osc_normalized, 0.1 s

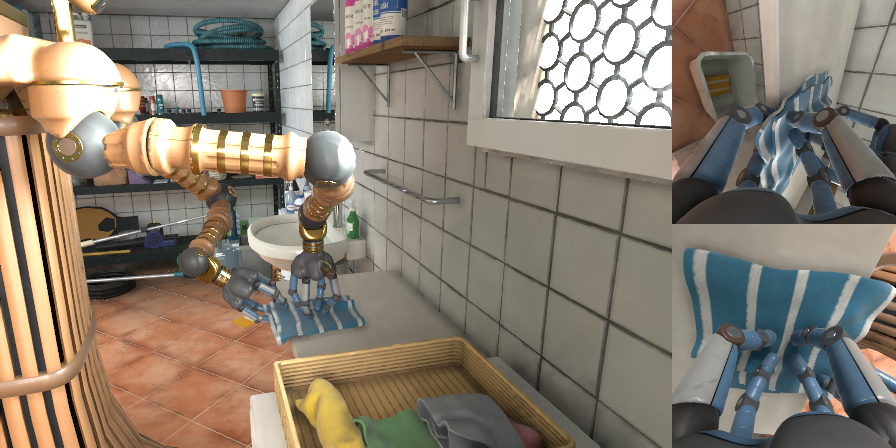R 577 2 24, -2 0 -100, -81 58 1, 35, tips 0 -29 179, 27 0 178, 0 26 178, -24 -1 178. L 487 70 14, 81 -4 -59, 45 69 57, 23, tips 0 17 179, 25 -1 181, 1 -25 180, -23 0 179. Base. Camera 253 -1242 611, 29 92 -25, 95 -30 -1

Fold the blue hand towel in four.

[0.000, 0.000, 0.000, 0.000, 0.000, 0.000, 0.63, 0.000, 0.000, 0.000, 0.000, 0.000, 0.000, 0.000, 0.000, 0.000, 0.000, 0.000, 0.000, 0.000, 0.000, 0.000, 0.000, 0.000, 0.000, 0.90, 0.000, -0.012, 0.001, -0.011, 0.000, -0.001, 0.000, 0.012, 0.002, 0.012, 0.000, 0.000, 0.000, 0.000, 0.000]
